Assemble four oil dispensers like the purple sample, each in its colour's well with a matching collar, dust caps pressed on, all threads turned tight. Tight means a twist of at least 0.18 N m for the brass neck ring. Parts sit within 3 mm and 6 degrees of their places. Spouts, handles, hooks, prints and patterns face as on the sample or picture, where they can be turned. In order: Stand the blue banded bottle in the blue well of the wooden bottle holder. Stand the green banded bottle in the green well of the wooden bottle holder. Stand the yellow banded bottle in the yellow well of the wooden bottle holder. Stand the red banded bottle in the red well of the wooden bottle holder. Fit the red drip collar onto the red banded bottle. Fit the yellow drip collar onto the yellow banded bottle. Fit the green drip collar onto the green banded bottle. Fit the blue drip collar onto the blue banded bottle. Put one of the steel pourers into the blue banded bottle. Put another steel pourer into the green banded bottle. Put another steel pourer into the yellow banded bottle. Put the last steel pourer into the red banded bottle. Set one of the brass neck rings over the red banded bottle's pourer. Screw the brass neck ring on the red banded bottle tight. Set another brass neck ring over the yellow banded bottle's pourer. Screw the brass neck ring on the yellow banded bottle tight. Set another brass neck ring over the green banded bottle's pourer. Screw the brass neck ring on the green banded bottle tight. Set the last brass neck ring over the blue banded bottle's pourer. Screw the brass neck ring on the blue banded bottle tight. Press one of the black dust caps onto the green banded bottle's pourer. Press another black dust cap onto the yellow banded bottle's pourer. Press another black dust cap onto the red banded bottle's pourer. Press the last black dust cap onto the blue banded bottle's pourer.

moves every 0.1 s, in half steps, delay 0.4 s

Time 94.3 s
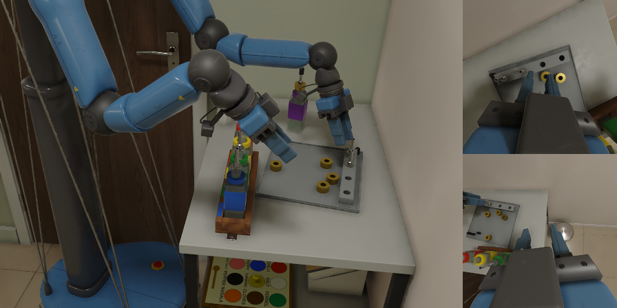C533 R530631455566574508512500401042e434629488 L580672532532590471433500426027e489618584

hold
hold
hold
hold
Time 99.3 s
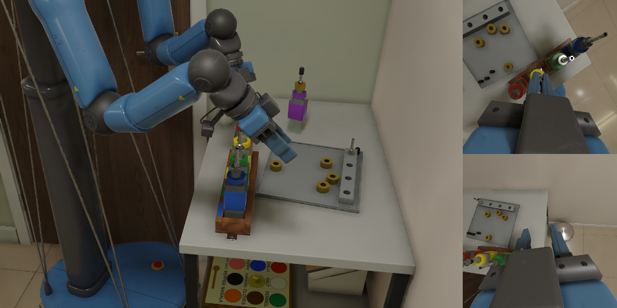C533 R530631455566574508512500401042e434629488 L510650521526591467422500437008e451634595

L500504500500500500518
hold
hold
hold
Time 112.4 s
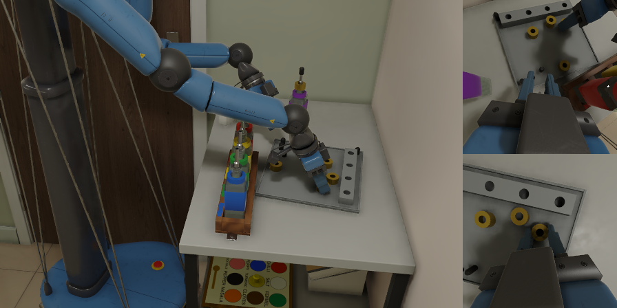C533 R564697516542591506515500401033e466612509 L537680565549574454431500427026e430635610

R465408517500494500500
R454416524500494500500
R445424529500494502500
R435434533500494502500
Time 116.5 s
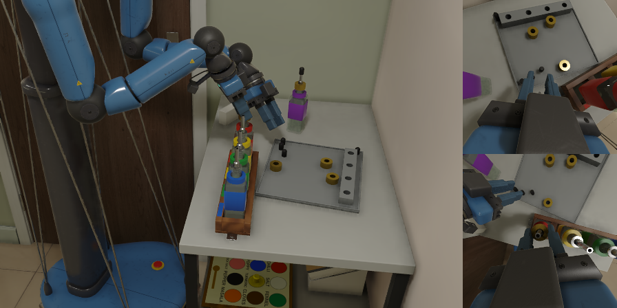C533 R512658542540591514533500405033e418635510 L536680565549574454431500427026e430635610

hold
R500500500
R498500500500498502500
R498504500496490512500
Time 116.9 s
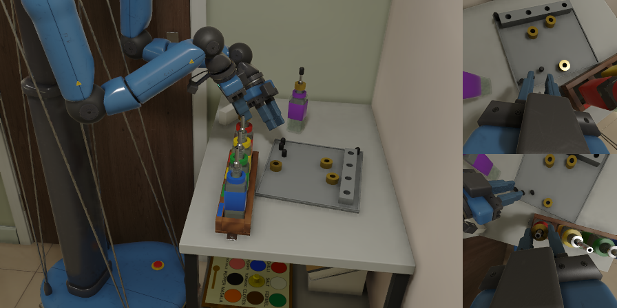C533 R511658542540591514532500405039e418635510 L536680565549574454431500427026e430635610

R500508502491480521500
R502510502488476525500
R500512502488476525500
R500510500486476524500
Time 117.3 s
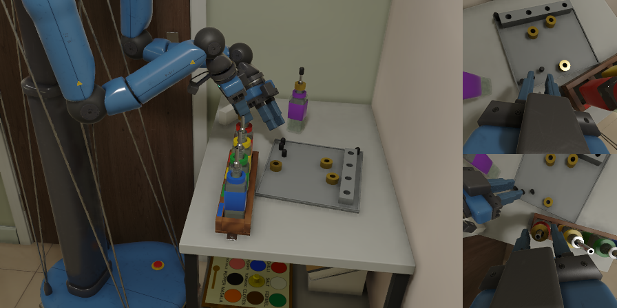C533 R511659542538591514534500406045e418635510 L537680565549574454431500427026e430635610

R500510498484476524500
R498508498482476524500
R498508498483470520500
R500504500490440511500
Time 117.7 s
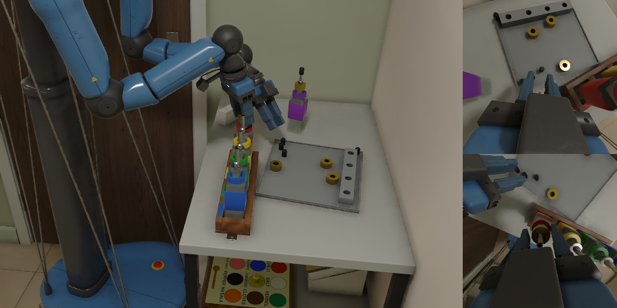C533 R511662542518598511551500414045e428633513 L537680565549574454431500427026e430635610

R500500500495410503500
R500500500500398500500
R500500500500394500500
R500500500500392500500
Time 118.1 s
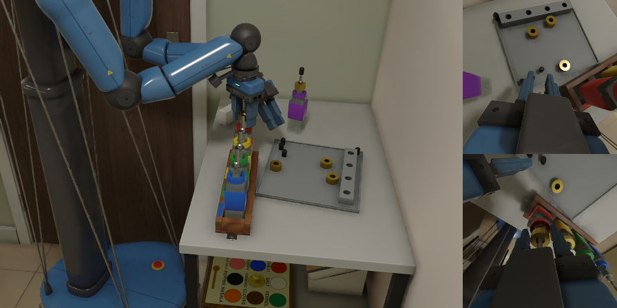C533 R511663542501600501570500429045e438629517 L537680565549574454431500427026e430635610

R500500500500394500500
R500498500500394500500
R500498500500394500500
R500500500500394500500
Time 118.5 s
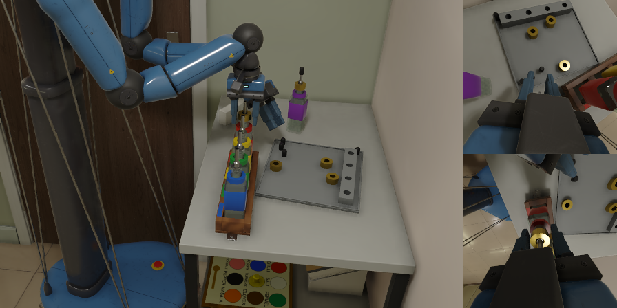C533 R511664542500600500600500500045e439628517 L537680565549574454431500427026e430635610

R498500500500394500500
R498500500500394500500
R500500500500400500500
R500500500502438500500
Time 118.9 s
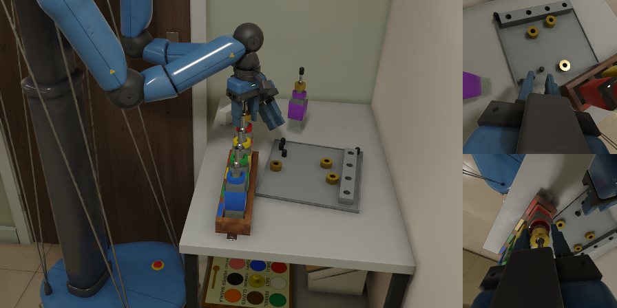C533 R511663542499600500569500573045e439628517 L537680565549574454431500427026e430635610

hold
R500498500500498500500
R500498500500500500476
hold
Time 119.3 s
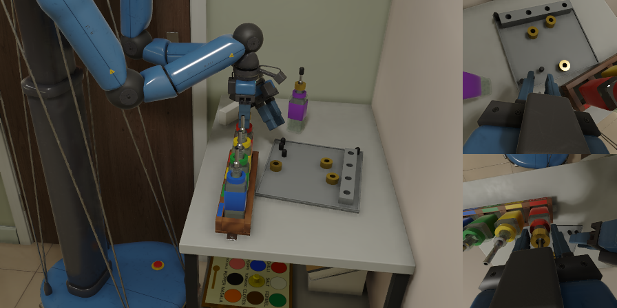C533 R511664542500600500500500600045e439628517 L537680565549574454431500427026e430635610

hold
hold
hold
hold
R500500500500508500500
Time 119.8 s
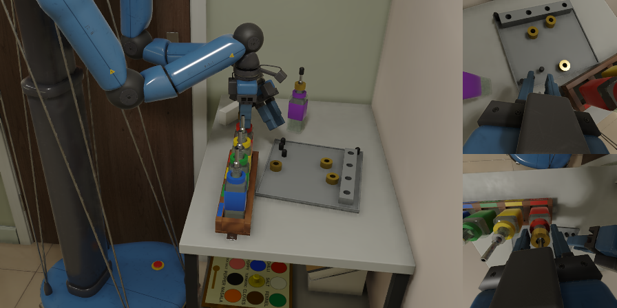C533 R511663542499600500497500600044e439628517 L537680565549574454431500427026e430635610

R500500500500546500500
R500500500500586500500
R500500500500602500500
R500500500500604500500
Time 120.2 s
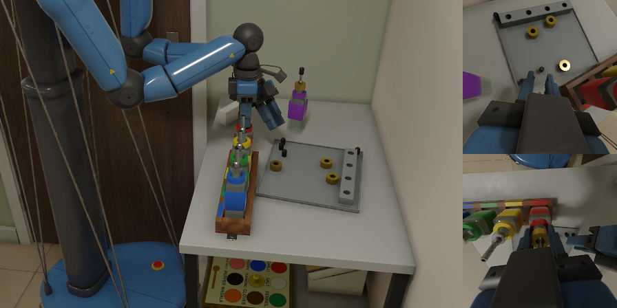C533 R511663542499600500497500600033e439628517 L537680565549574454431500427026e430635610

R500500500498606500500
R500500500498606500500
R500500500500604500500
R500500500500604500500
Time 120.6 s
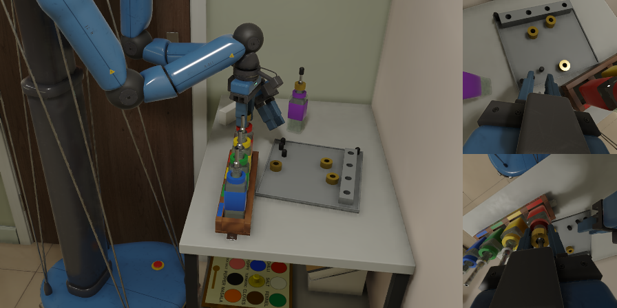C533 R511663542500600500549500587033e439628517 L537680565549574454431500427026e430635610

R500500500500606500500
R500500500500606500500
R500500500500606500500
R500500502500606500500
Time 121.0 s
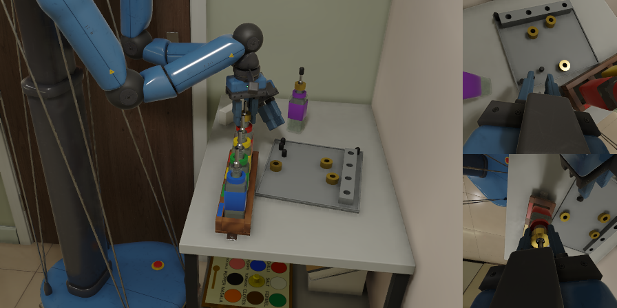C533 R511664542500600500597500525033e439629517 L537680565549574454431500427026e430635610

R500500502500606500500
R500500500500606500500
R500500500500604500500
R500500500500604500500
